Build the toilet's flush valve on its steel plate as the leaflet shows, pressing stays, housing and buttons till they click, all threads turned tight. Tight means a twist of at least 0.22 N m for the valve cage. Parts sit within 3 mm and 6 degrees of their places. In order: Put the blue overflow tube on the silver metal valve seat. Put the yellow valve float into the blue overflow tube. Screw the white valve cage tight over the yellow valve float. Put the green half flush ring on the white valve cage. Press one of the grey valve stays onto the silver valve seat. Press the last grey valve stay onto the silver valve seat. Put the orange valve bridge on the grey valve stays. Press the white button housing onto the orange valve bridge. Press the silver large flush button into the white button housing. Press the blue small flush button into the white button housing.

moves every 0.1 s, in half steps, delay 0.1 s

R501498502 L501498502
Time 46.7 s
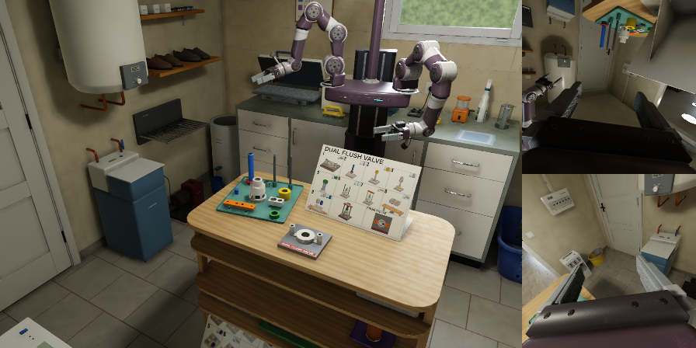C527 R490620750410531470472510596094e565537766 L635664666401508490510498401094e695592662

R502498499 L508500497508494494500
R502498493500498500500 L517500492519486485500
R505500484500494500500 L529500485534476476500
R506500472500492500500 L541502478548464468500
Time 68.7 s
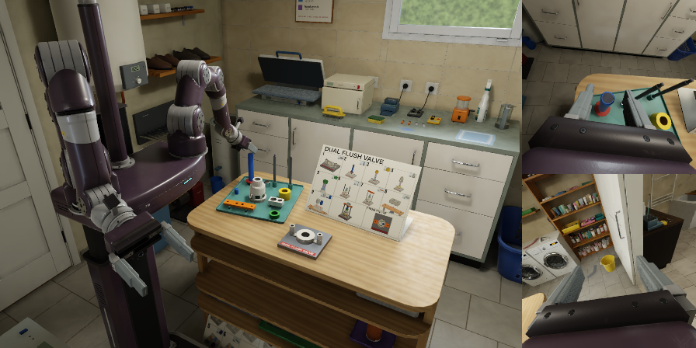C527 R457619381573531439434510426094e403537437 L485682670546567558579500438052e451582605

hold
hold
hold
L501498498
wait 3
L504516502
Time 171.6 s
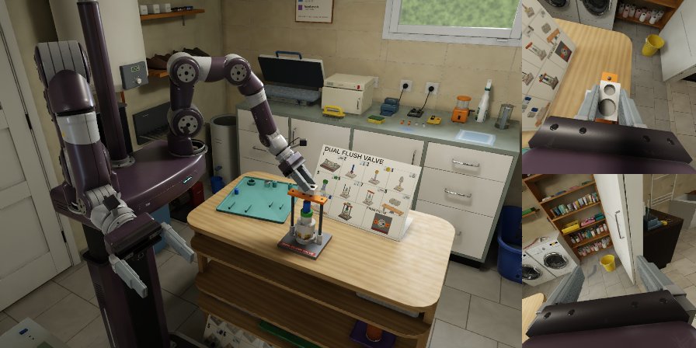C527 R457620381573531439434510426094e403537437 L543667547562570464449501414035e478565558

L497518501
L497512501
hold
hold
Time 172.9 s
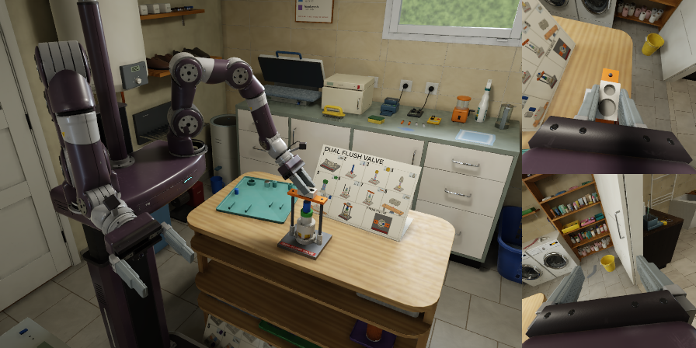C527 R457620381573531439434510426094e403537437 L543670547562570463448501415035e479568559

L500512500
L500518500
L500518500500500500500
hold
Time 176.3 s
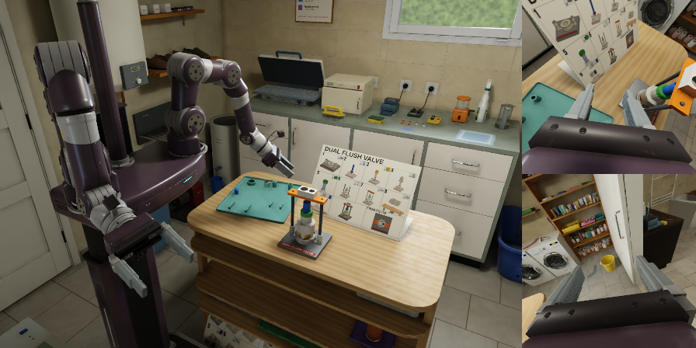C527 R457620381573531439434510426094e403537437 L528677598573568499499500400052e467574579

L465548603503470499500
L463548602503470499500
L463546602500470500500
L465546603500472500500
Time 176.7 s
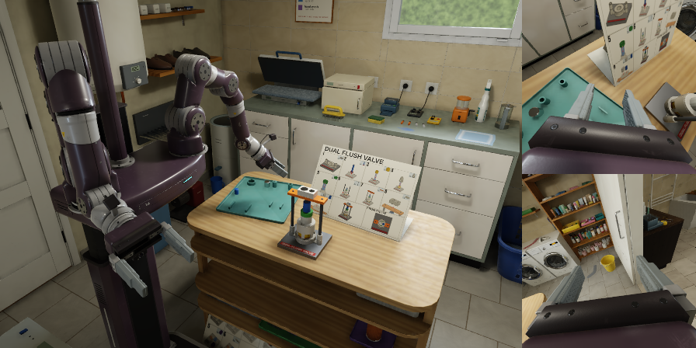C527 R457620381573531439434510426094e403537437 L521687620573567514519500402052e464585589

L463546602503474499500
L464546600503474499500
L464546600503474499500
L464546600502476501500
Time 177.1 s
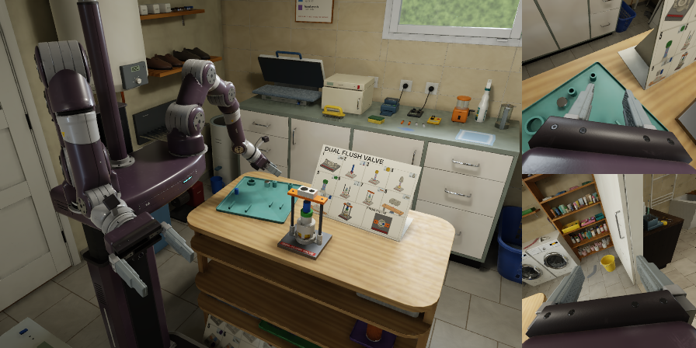C527 R457619381573531439434510426094e403537437 L514697641570567527536500407052e461597598

L462546600502478501500
L464546596503478499500
L471544573503482499500
L478538549502488501500
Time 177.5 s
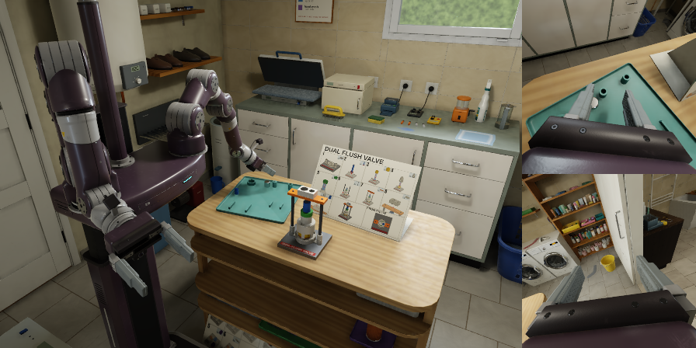C527 R457619381573531439434510426094e403537437 L508706659566566535547500412052e458607604

L489522523
hold
hold
hold
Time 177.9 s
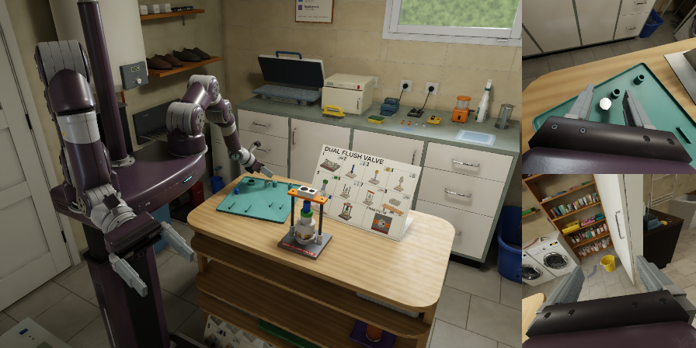C527 R457619381573531439434510426094e403537437 L506710663565566538550501413052e457614606

hold
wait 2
L501498498
hold
hold
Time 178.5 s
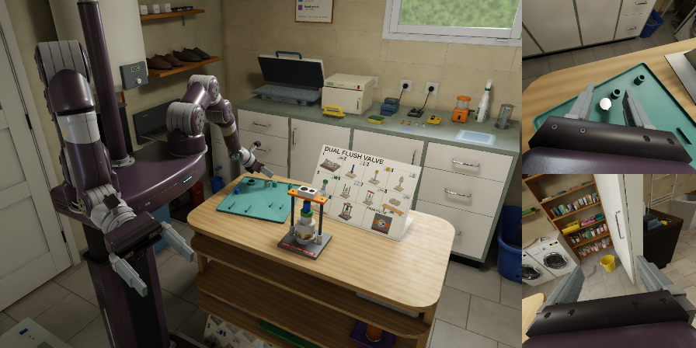C527 R457619381573531439434510426094e403537437 L507710663565566538550501413052e457614606

hold
L501518498
L500536500
L498542499
L498538499
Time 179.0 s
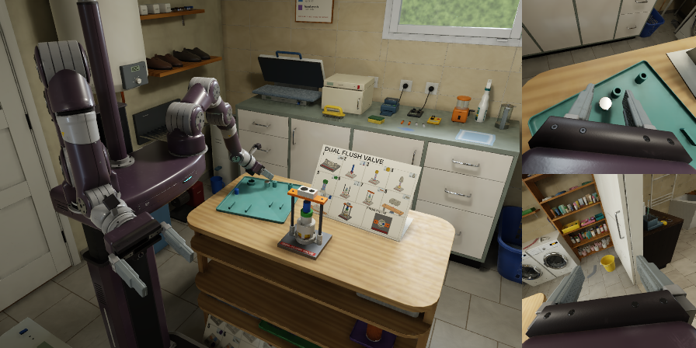C527 R457619381573531439434510426094e403537437 L507715663565566538550501413052e457620606

L499530497500498500500
L497522496
L497510496
L499504497
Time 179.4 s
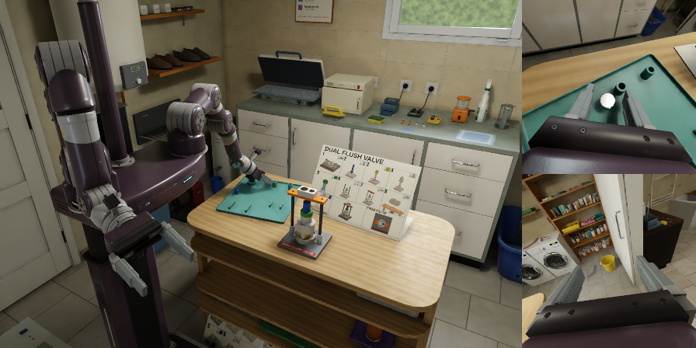C527 R457619381573531439434510426094e403537437 L507721663564567538550500414052e457625605

hold
L500498500500500500460
L499498497500500500460
L499498497500500500460
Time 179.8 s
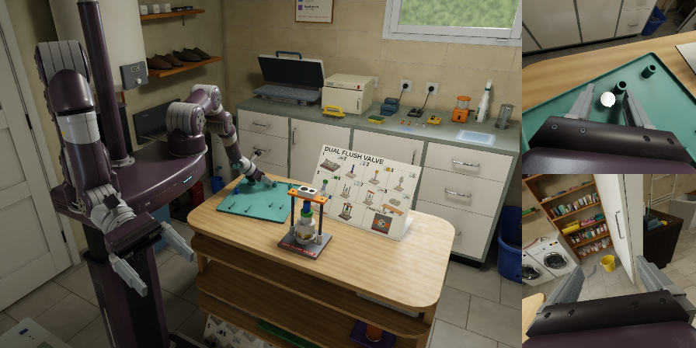C527 R457619381573531439434510426094e403537437 L507721663564566538551500414043e457625605

L499498497500500500490
L499498497500500500490
L499498497500500500490
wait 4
L501468498
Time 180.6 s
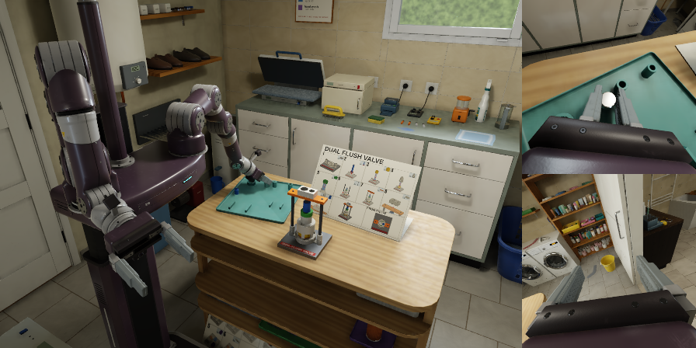C527 R457619381573531439434510426094e403537437 L507721663564566538551500414026e457625605

L500434496
L504412482500502500500
L510406462498504499500
L517416439498508499500
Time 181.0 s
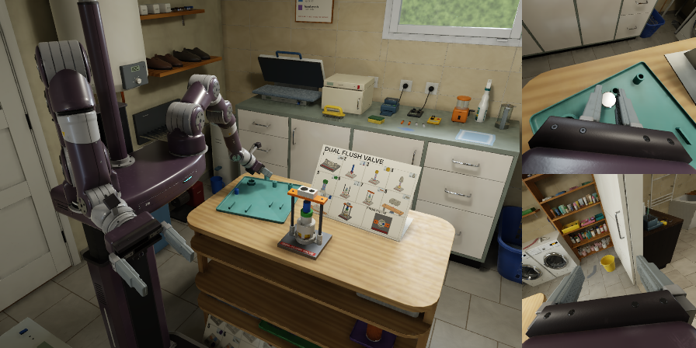C527 R457619381573531439434510426094e403537437 L507706660564566538550501414026e458609604

L521430421498510499500
L524446407498512499500
L526454401498514499500
L525456399498516499500
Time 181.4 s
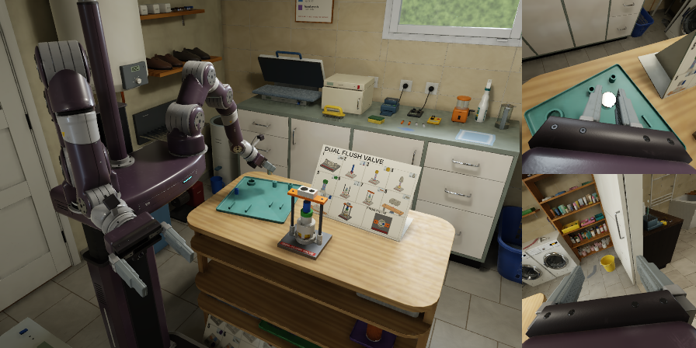C527 R457619381573531439434510426094e403537437 L512694642567567533544500410026e460594595

L525456399498518499500
Re499500502 L524456396498518499500e515446461
L524458398498518499500
L524458396498520499500
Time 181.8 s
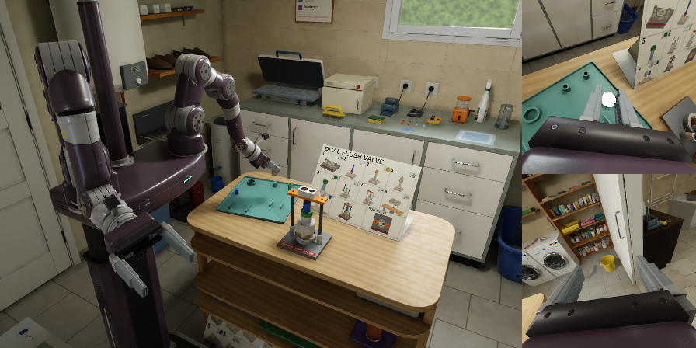C527 R457619381573531439434510426094e403537437 L516686624570567526535500406026e462585588

L526460397498522499500
L525458399500522500500
L524458398500524500500
L522458397498524499500
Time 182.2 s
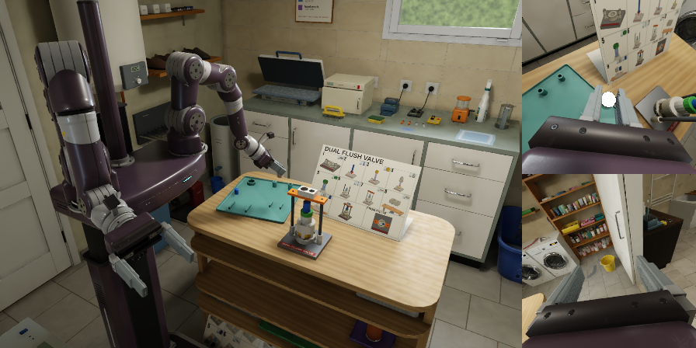C527 R457620381573531439434510426094e403537437 L522677600573567514519501402026e464573575

L524458398499526497500
L524458396499526497500
L524458398498528499500
L522458397498528499500
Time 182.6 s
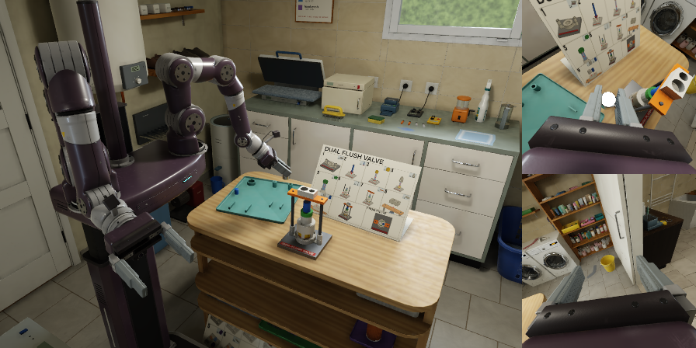C527 R457620381573531439434510426094e403537437 L527668579574567502502501400026e464565565

L522458397498528499500
L522458397498528499500
L522462401498528499500
L516482423498522499500
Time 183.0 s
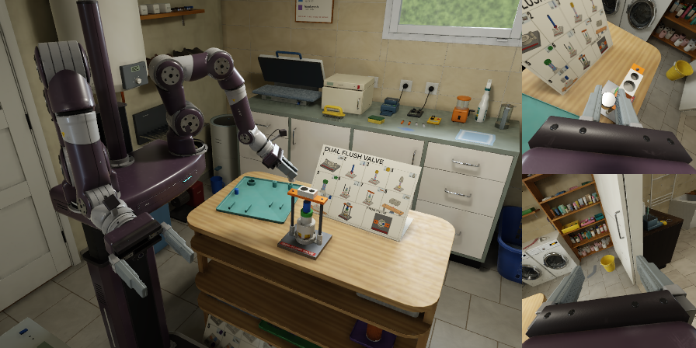C527 R457620381573531439434510426094e403537437 L531661561574567490485501401026e464560557

L510502449498516499500
L505508476
L502504492
hold
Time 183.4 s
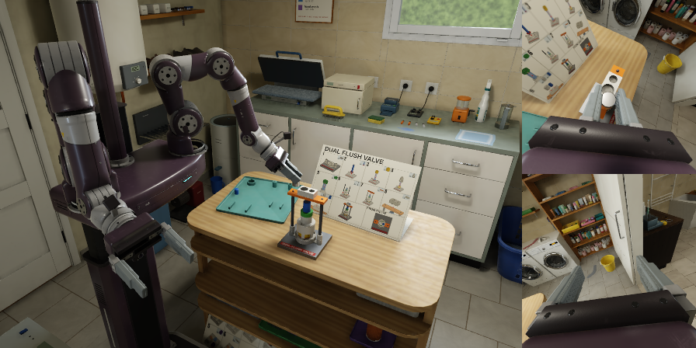C527 R457620381573531439434510426094e403537437 L533661551572567482476500403026e465559554

hold
hold
hold
L521500495e517504497
L540502491e533506496
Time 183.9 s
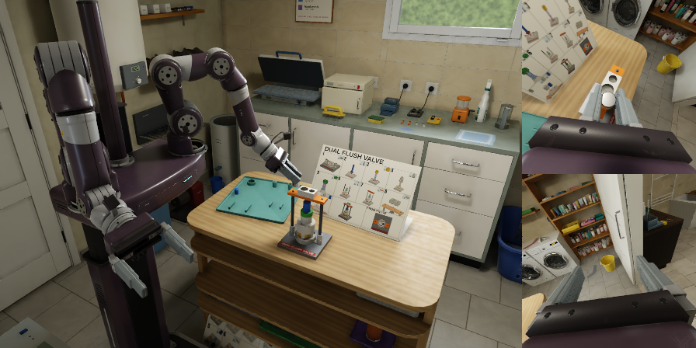C527 R457620381573531439434510426094e403537437 L533661551573567482476500403026e466559553

L539504493503500499500e533506496
L524504496e523506498
Re500500500 L510504498e520502501
L503502499e513502502
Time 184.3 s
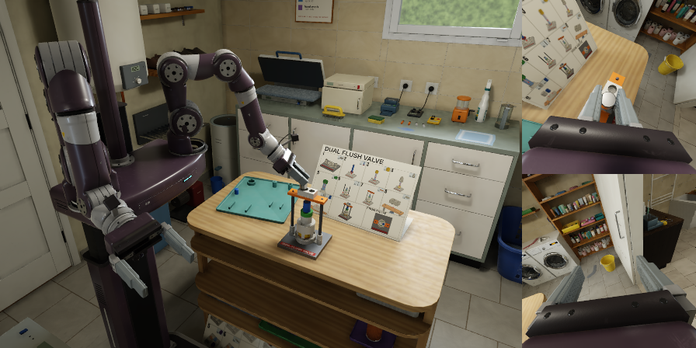C527 R457620381573531439434510426094e403537437 L540662550573567483476501403026e471560553

L497504501e508506502
L497506501e504508502
L497514501e508512502
L498520499
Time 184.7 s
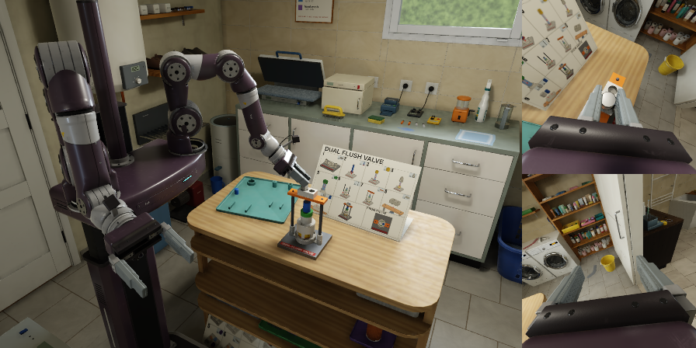C527 R457620381573531439434510426094e403537437 L540664550573566483476501403026e474562554

hold
L497504501
hold
hold
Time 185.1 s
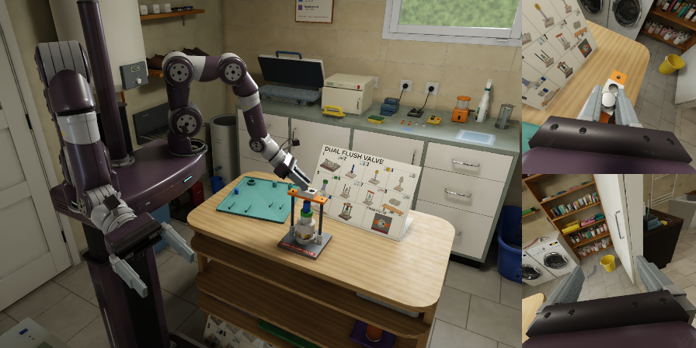C527 R457620381573531439434510426094e402537437 L540666550573566483476501403026e474563554

hold
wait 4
L499504502
L500510500
L500514500
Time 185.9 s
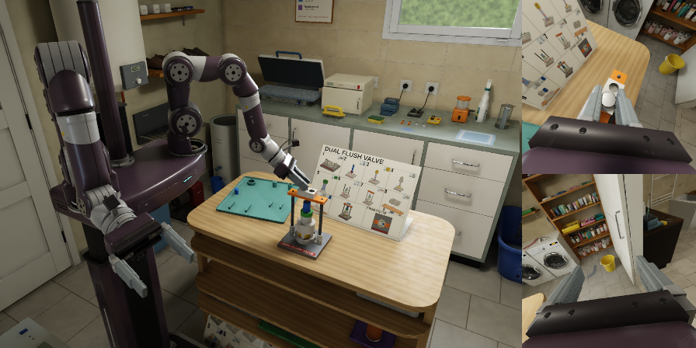C527 R457620381573531439434510426094e403537437 L540667550573566483476501403026e475564554

L500518500
L500518500
hold
L500518500500500504500
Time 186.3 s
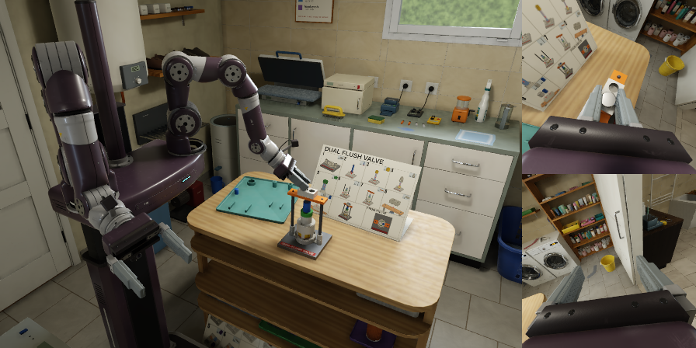C527 R456620381573531439434510426094e403537437 L540667550574565483476501403026e475565554

hold
L500516500
L497504501
L497492501
L497488501
hold
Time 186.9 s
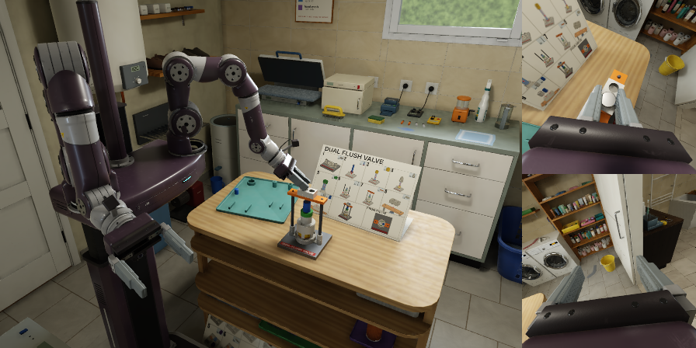C527 R457620381573531439434510426094e403537438 L540666550573567483476501403026e474563554

hold
hold
hold
L497504501
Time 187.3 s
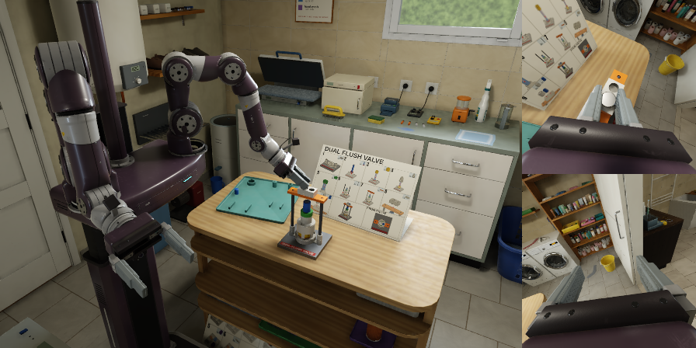C527 R457620381573531439434510426094e402537437 L540666550573566483476501403026e474563554

L497508501500500500510
hold
hold
hold
